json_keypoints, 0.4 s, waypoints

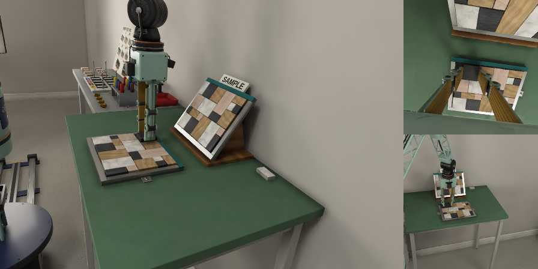R 562 -501 51, 0 0 -100, 0 -100 0, 50. Base. Camera 309 -1283 384, 46 80 -38, 88 -47 8
{"arm": {"points": [562.0, -501.5, 171.3, 561.6, -466.0, 51.5, 561.5, -536.1, 51.2]}, "base": [0.0, 0.0, 0.000]}

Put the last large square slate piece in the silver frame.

{"arm": {"points": [561.2, -502.5, 165.8, 561.0, -460.0, 46.0, 560.9, -544.3, 45.7]}, "base": [0.0, 0.7, 0.000]}
